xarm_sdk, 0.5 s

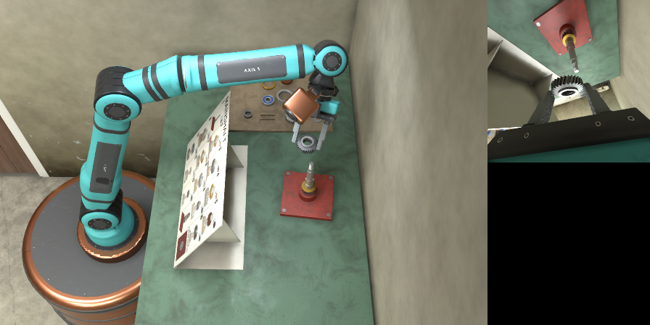R 745 -47 240, -21 -58 -79, 94 -34 0, 57. Base. Camera 653 -892 1399, -5 55 -83, 100 4 -4
arm.set_servo_cartesian([744.7, -47.5, 240.0, 179.9, 38.0, 69.9])
arm.set_gripper_position(441)
base.move(0.0, 0.0, 0.0)

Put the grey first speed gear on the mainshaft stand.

arm.set_servo_cartesian([757.9, -78.3, 184.5, 179.9, 38.5, 69.6])
arm.set_gripper_position(363)
base.move(-0.1, 0.0, 0.0)
